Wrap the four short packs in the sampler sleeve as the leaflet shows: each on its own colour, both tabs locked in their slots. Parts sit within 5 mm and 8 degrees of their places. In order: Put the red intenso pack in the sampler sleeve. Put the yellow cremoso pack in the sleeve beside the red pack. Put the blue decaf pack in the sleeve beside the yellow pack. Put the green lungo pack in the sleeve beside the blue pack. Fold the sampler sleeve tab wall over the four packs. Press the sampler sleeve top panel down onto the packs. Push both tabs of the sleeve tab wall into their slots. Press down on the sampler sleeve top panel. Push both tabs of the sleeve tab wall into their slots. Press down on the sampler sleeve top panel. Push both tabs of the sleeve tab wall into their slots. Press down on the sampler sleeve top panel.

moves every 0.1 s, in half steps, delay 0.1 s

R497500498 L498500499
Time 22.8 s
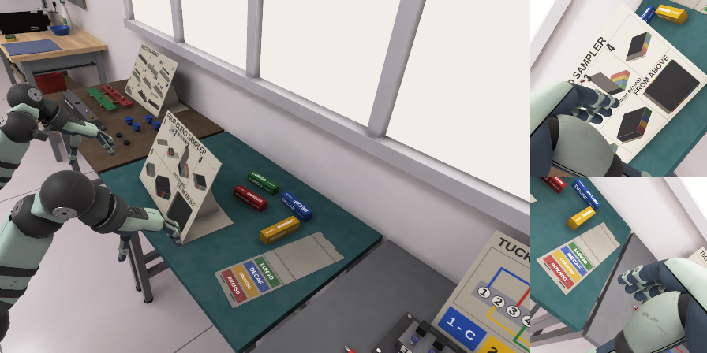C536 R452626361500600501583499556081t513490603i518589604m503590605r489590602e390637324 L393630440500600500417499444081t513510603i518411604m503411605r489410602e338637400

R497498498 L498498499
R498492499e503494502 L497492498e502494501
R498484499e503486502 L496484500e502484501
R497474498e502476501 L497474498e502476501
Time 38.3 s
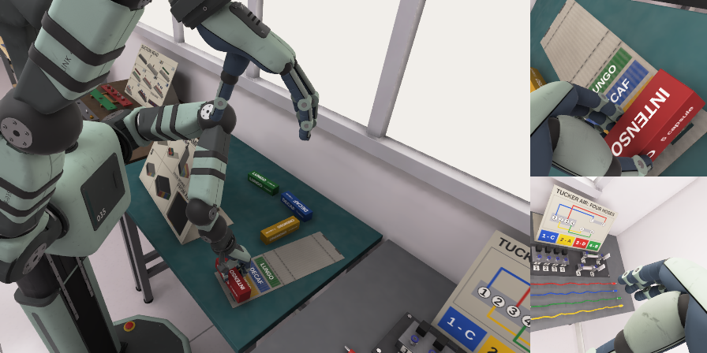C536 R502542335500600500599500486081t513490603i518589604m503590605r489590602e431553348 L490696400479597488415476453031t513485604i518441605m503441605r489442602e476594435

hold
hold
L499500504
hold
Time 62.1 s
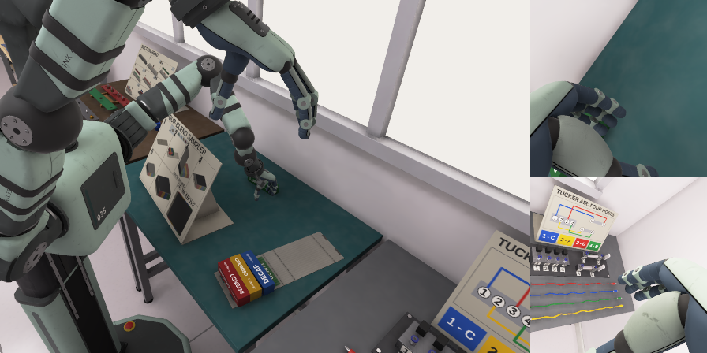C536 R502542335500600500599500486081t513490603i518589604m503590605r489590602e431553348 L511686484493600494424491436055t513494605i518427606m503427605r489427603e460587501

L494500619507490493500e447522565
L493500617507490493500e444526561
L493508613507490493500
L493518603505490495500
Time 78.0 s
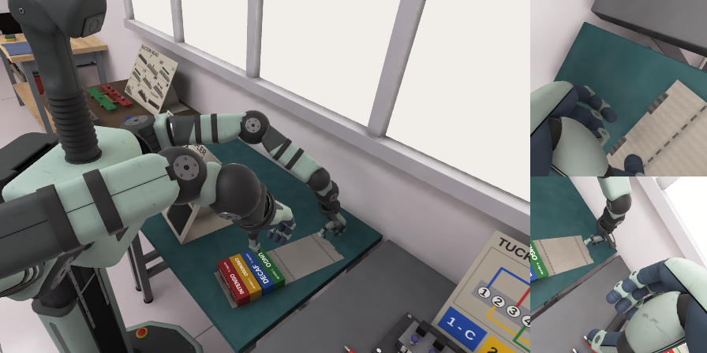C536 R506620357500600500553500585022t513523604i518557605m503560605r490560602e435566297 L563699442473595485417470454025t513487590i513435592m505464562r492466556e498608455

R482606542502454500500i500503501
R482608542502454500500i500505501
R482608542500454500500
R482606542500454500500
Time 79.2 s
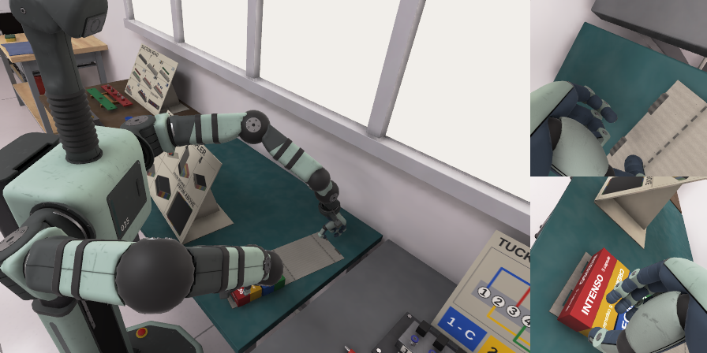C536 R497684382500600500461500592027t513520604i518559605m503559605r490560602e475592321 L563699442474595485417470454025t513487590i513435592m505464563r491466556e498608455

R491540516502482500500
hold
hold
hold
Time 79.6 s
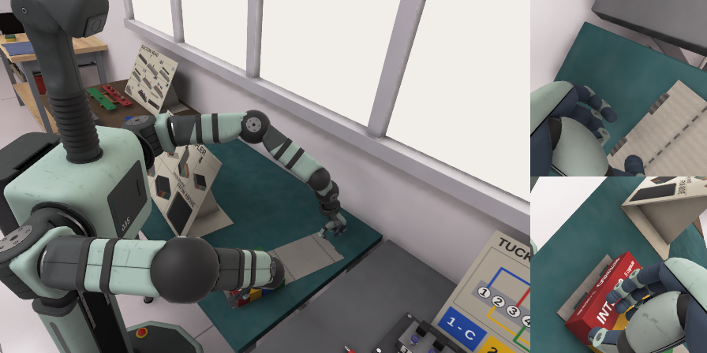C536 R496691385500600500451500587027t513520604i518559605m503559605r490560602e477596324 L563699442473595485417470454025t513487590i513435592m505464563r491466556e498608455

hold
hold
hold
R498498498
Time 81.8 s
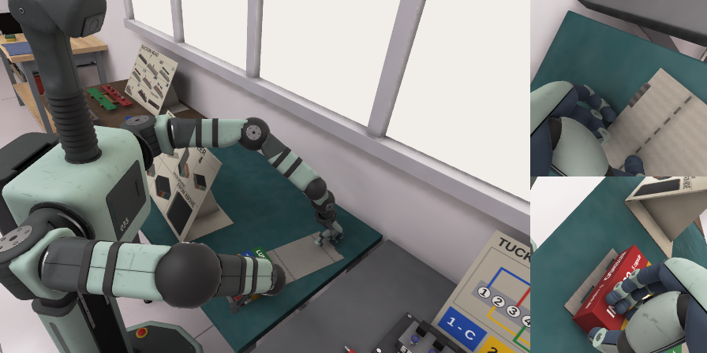C536 R497696385499600501451499587026t513520604i518558605m504559605r490560602e479599325 L561706441473595485417470454026t513487590i513433592m505464563r491466556e498612454

Rm499503501 L496472499
Ri500503501 L493466497i499502500
L493460497
Ri500504501 L489456496i500503500
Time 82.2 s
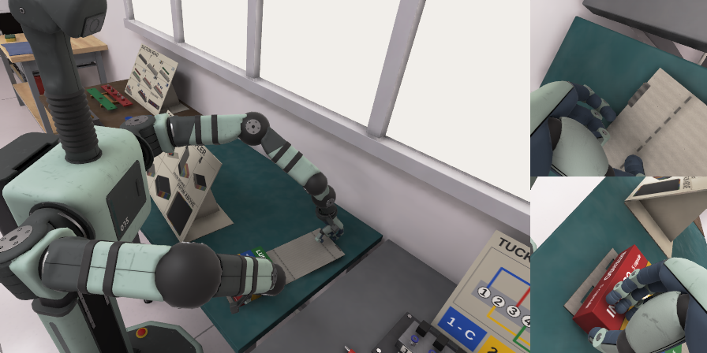C536 R497696385500600501451499587026t513520604i518558605m503559605r490560602e479599325 L561701440474595485417470454026t513487590i513433592m505464563r491466556e498607455

L486450492
L479442488
Rm500502502 L475436484i500504499
R497510496498502498500i500504502 L466432480498500502500i500505499e485454515
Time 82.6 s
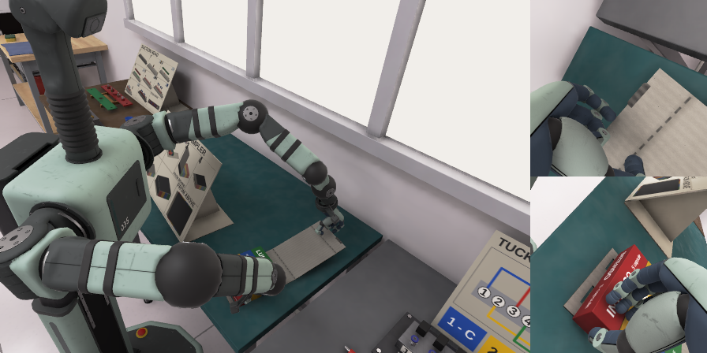C536 R497696385499600501451499587027t513520604i518558605m503560605r490560602e479599325 L558688439474595485417470454027t513487590i513432592m505464563r491466556e495597458

Ri500505502 L457432476i501506499
L450436471i501507499
Rm500502501 L450440471i501507499
L466452480
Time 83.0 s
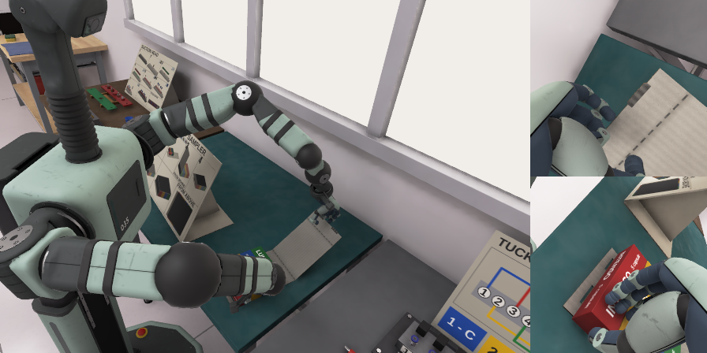C536 R497695385500600501452499588027t513520604i518558606m503560606r490560602e479599325 L551675435474595485417470453026t513487590i513434591m505464563r491466556e491587461

Ri500506500 L491468494i500505500
R498512498 L527508515
L555546530i500499500
Ri499505500m501500500 L560578536i499496501
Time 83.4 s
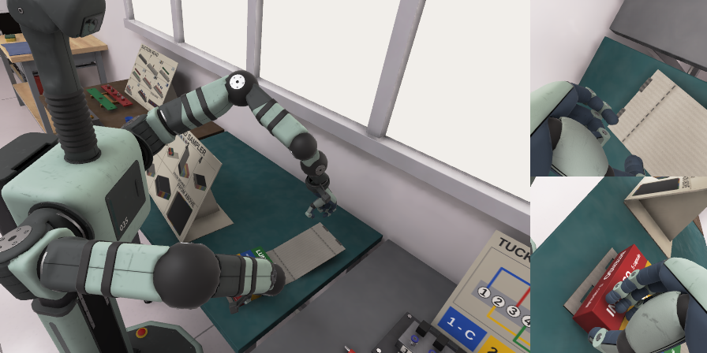C536 R497695385500600501452499588028t513520604i518560606m503560606r490560602e479599325 L552673435473595485417469454023t513487590i514439591m505464563r491466556e492589459

Ri499504500 L553588533
L539596525
L528594517i500499500
L516586509
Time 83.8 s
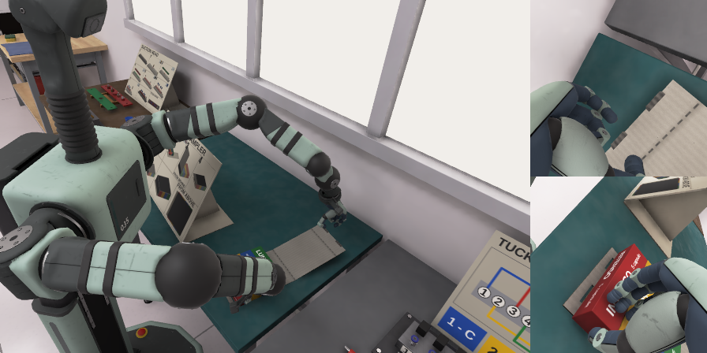C536 R497696385500600501452499588028t513520604i517561605m504560605r490560602e479599325 L562691441472595485417468454025t513487590i513435592m505464563r491466556e497605455

Ri500502501m500500501 L507570505
L500540502502500498500
hold
Ri500502501m499500501
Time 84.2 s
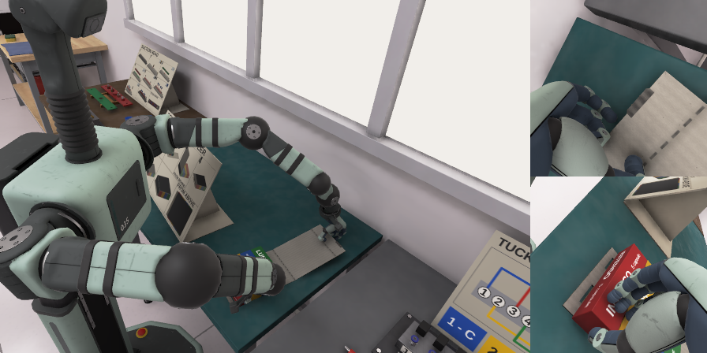C536 R497696385500600501452499588028t513520604i517560605m504559605r490560602e479599325 L564703442473595485417469454025t513487590i513435592m505464563r491466556e498612453

L498498500
Ri501501501 L496500499t500499500i500502500
L482500491t501495500i501505500
L466498484
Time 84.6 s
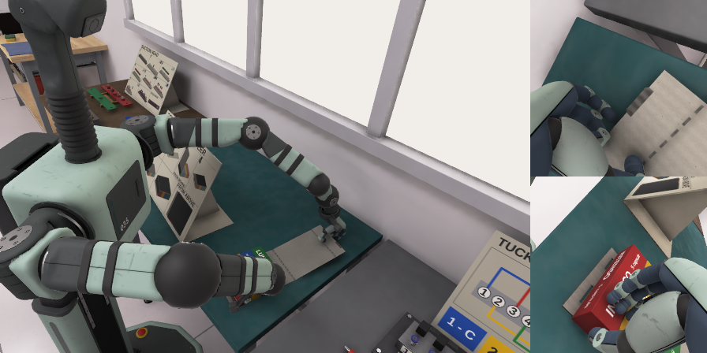C536 R497695385500600502452499588027t513520604i517560606m503559605r490560602e479599325 L563704441473595485417469454023t513486590i513437592m505464563r491466556e498612454

L468494484i501505500
Rm500501500 L482488491i500505500
Ri500501500m500502500 L491482494t500499500
L493476493t500498500i501506499m500500499
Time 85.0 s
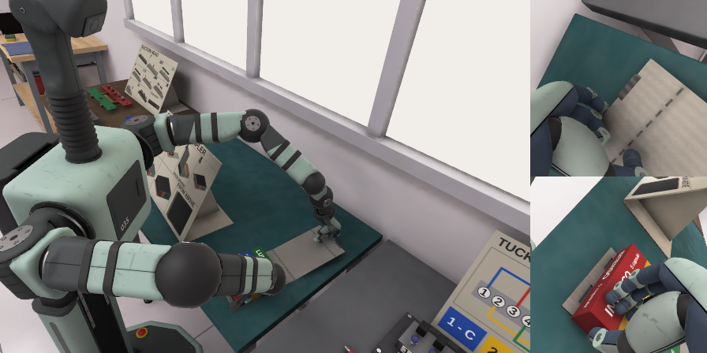C536 R497695385500600501452499588027t513520604i518560606m503559605r490560602e479599325 L559701440473595485417470453017t514482590i514440593m505464563r491466556e497607456

L491470494t500497500i501507499
L491466494498500500500t500496500
L489464494i501507499
L488462492t500497500i501507498
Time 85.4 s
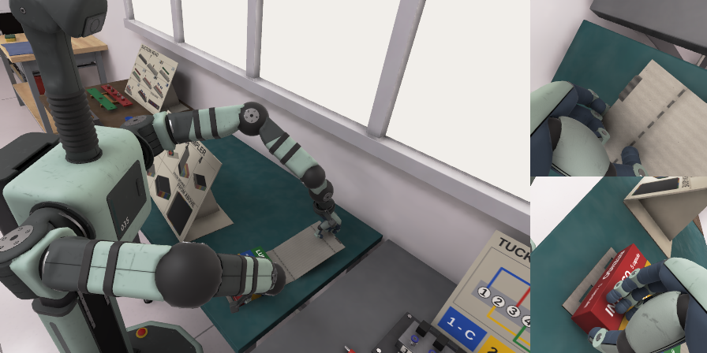C536 R497696385500600501452499588027t513520604i518560605m503559605r490560602e479599325 L558695439474595485417470453013t514478591i514442593m505464562r491466556e496602458

Ri500500501 L486460490i500502498
Ri500499500 L486460488t500498500e495480505
L484464489t500498500
L484468491t501497500
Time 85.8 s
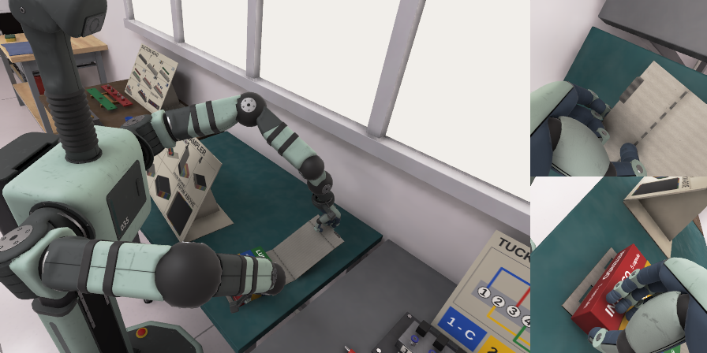C536 R497696385500600501452499588027t513520604i518560605m503560605r490560602e479599325 L555687438473595485417469454011t514476591i514441593m505464562r491466556e495596459

Rm501501501 L482466489
L479466488t500498500
L484472489i501503498
Rm500501501 L491480494t500499500
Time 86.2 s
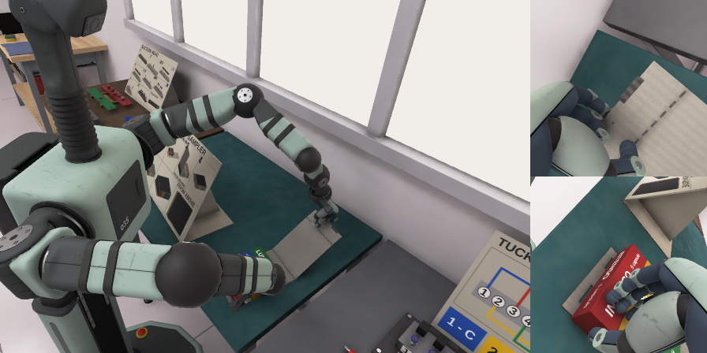C536 R497696385500600501452499588027t513520604i518560605m504559605r490560602e479599325 L552681436474595485417470454009t515474591i514440593m505464561r491466556e493591461

hold
Lt500499500i500503498
hold
Lt500502499i501504498r500500499
L498498498t501496497i502510496m500500499r500500498
Lt501489494i503516492m500500497r500500497
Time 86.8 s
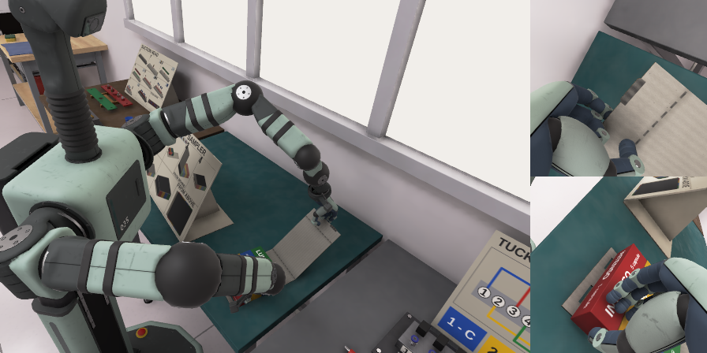C536 R497696385500600501452499588027t513520604i518559605m504559605r490560602e479599325 L552679436473595485417469454008t515473590i514441593m505464561r491466555e492591461

L499498496t502485492i504519489
Lt501489494i503515491m500500497r500500498
Lt501492497i502512493m500500498r500500498
Rm499501501 Lm500500498r500500498
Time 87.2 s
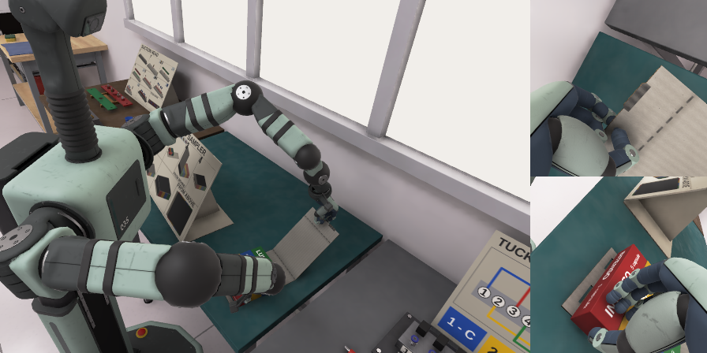C536 R497696385500600501452499588027t513520604i518559605m504559605r490560602e479599325 L552679436473595485417469453000t516464585i516451589m505464556r491466553e493591460

Lt501492497i502512493m500499498r500500498
Ri500500501 Lt501491497i500514492r500500498
L497500496500500500500r500500498
Rm500502501 L498500498t501491496i503515491m500499499r500499498
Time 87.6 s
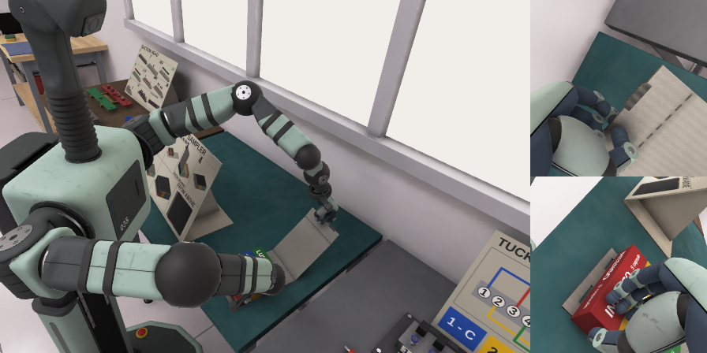C536 R497696385500600501452499588027t513520604i518559605m503559605r490560602e479599325 L552679435473595485417469454000t516463586i515451590m505463554r491466550e493591460

hold
hold
L484478491502500498500t502490495r500499498
L468456482501500496500
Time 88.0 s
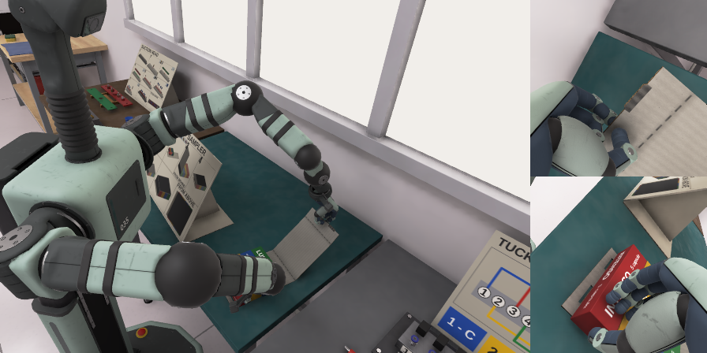C536 R497695385500600501452499588027t513520604i518559606m503559605r490560602e479599325 L552679435473595485417469453000t516463586i515452591m505462553r491465548e492589460

L452440470503500493500
L440436464505500493500
L431438458505500493500
L424444455504500491500t502488494i504516489
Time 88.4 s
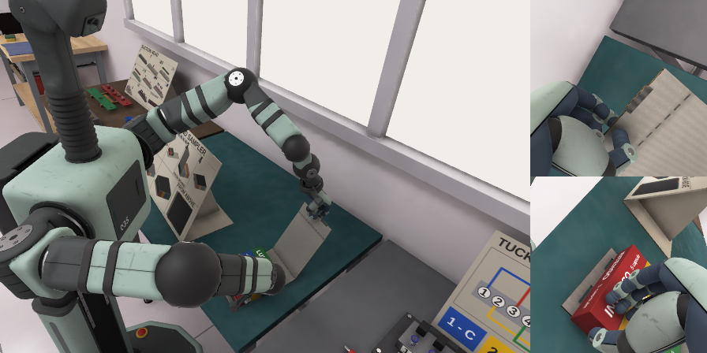C536 R497695385500600501452499588027t513520604i518559606m503559605r490560602e479599325 L542667429478597487416474453000t516463587i515452591m505462553r491464547e486578462

Ri500500499 L418452452505500493500
L413460449505500493500
L413472449505500495500t502487492i504517488
L415484449503500495500e476466458
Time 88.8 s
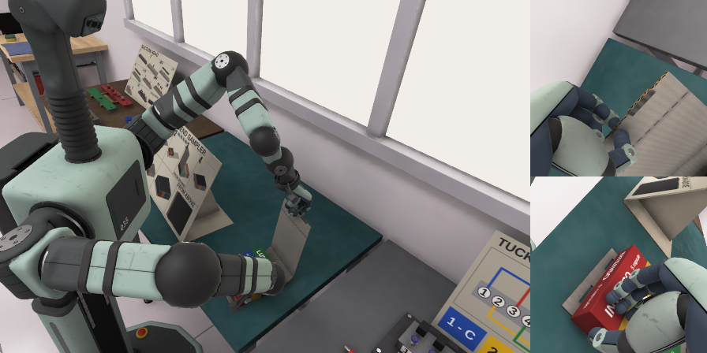C536 R497696385500600501452499588027t513520604i518559605m503559605r490560602e479599325 L525658420484598490414481452000t515463588i515452592m505462553r491464547e480569458

Rm500502501 L424494453504500497500e479472453
L433500460502500498500
Ri500500501 L452502472t502486491i504517487
L468504482
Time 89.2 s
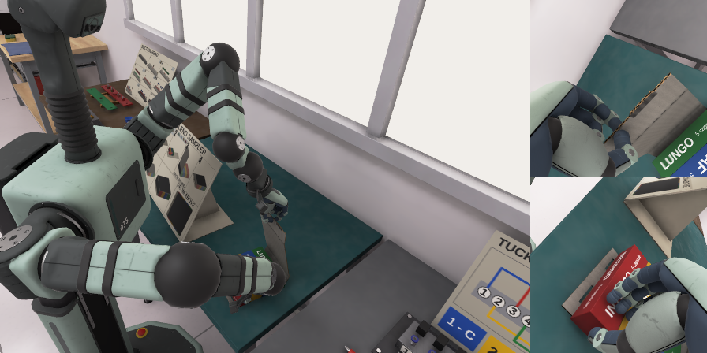C536 R497696385500600501452499588027t513520604i518559605m503559605r490560602e479599325 L510657412487599492414485452000t515464589i515452592m505462553r491464547e476565450

Rm501503501 L484502491
hold
hold
Rm500502501 L500502500t502489493i503514491
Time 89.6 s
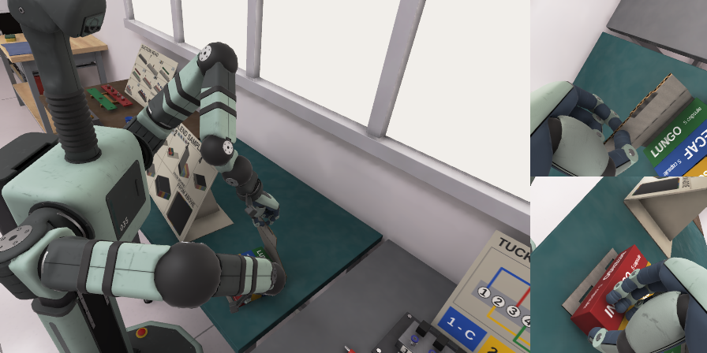C536 R497696385500600501452499588027t513520604i518559605m504560605r490560602e479599325 L507658410487599492414485452000t515464589i515452592m505462553r491464547e476565449

L502504500499500504500t501496498i501505497
L498504498497500507500t500501500i500499500
Rm499501501 L493506495497500507500
L489506494497502507500t500501500i500499500
